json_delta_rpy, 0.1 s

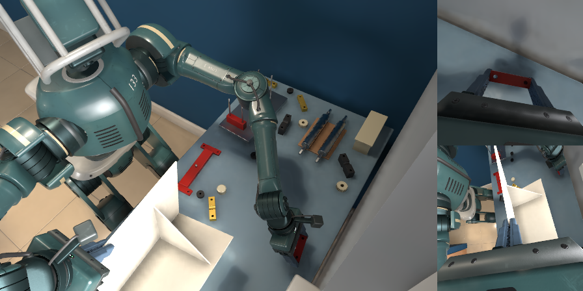R 385 -275 393, -18 56 -81, 98 5 -18, 3. L 637 48 49, 41 8 -91, 19 -98 0, 75. Base. Camera 698 -301 950, -40 45 -80, 81 59 -7

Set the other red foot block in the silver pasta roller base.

{"right": {"grip": 0.04}, "left": {"position": {"x": -15.5, "y": 17.9, "z": 5.5}, "rotation": {"roll": -0.3, "pitch": 0.3, "yaw": 2.7}, "grip": 0.59}}
